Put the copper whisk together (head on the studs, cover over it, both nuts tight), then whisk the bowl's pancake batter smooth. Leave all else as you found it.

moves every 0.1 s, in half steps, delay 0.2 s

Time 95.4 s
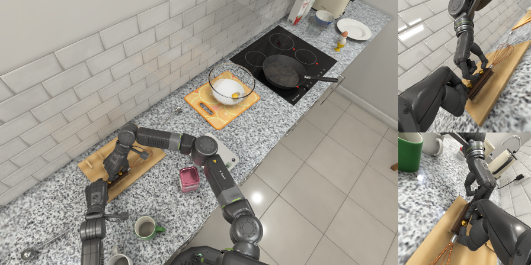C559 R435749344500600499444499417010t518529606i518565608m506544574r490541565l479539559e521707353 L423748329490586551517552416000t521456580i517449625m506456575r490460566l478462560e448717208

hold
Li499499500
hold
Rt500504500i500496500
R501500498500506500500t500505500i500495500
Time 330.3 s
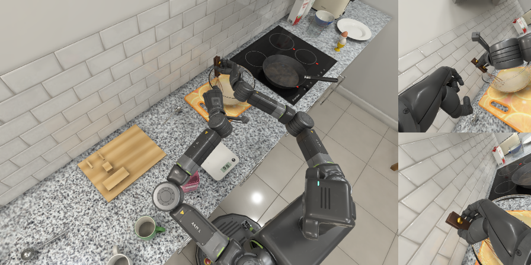C559 R543705480420525555557500582021t514528624i523564625m504565625r488565621l472562609e633712395 L533698412495582557507557418018t517476607i517430608m506456574r490460566l479461559e492697305

R648496549e607502507
R678496500e668516500
R637494438e659518487
R582496392e633518477
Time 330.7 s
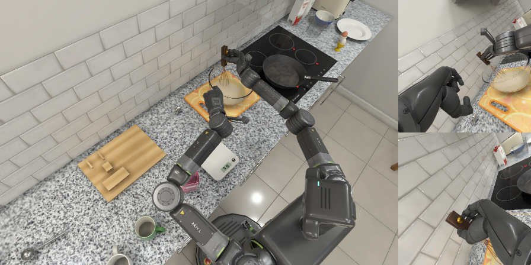C559 R563705496420525555557500582021t516528624i523565625m504564625r488564621l472562609e648711396 L533698412495582557508557418018t517476607i517430608m506456574r490460566l479461559e492697305

R546496368e610514472
R483498360e551512485
R397498354e460514508
R338498403e383514524
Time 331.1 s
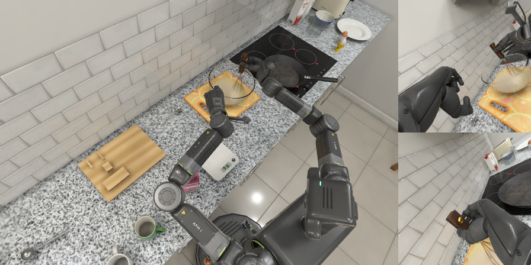C559 R579704477420524556557500582021t516528624i523565625m504564625r488563621l472562609e669713392 L534698412494582557507557418018t517476607i517430608m506456574r490460566l479461559e492697304

R331494491e346504523
R351496566e339490512
R422498616e384480503
R511498650e439474502
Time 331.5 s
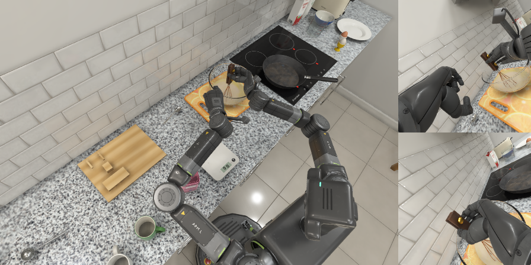C559 R552704466420524555557500582021t515528624i523564625m504565625r488565621l472562609e643714396 L533698412494582557508557418018t517476607i517430608m506456574r490460566l479461559e492697305

R563494633e483478501
R551494571e497486501
Re498496499
hold
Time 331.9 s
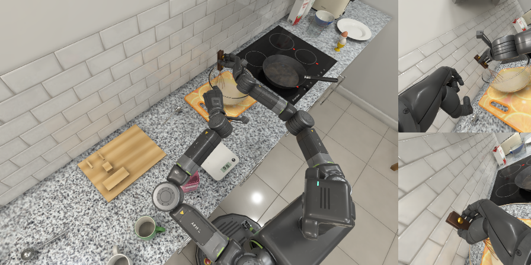C559 R551705491420525555557500582021t515528624i523565625m504565625r488565621l472562609e635710396 L534698412494582557507557418018t517476607i517430608m506456574r490460566l479461559e492697305

R497496497t505537483i497476490r501495499
hold
R501496498
hold
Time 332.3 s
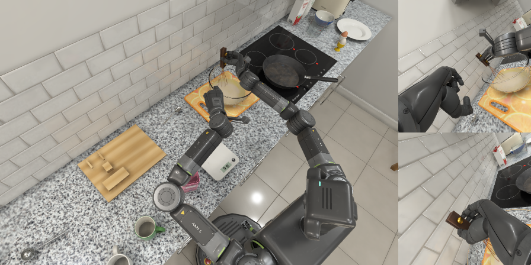C559 R552705491420524555557500582021t515528624i522565625m504565625r488564621l472562609e635710396 L534698412494582557508557418018t517476607i517430608m506456574r490460566l479461559e492697305

hold
hold
hold
hold
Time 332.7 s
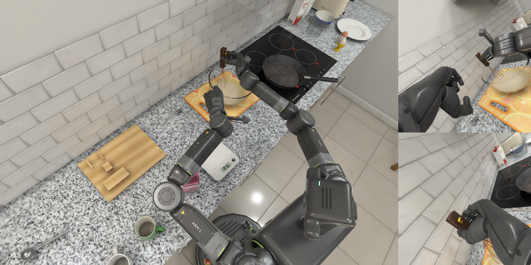C559 R552705491420524555557500582021t516528624i522565625m504565625r488564621l472562609e635710396 L534698412494582557507557418018t517476607i517430608m506456574r490460566l479461559e492697305

hold
hold
hold
hold
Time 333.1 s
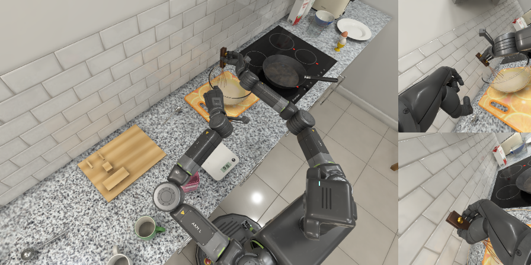C559 R552705491420524555557500582021t516528624i522565625m504565625r488564621l472562609e635710396 L534698412494582557507557418018t517476607i517430608m506456574r490460566l479461559e492697305

hold
hold
hold
hold
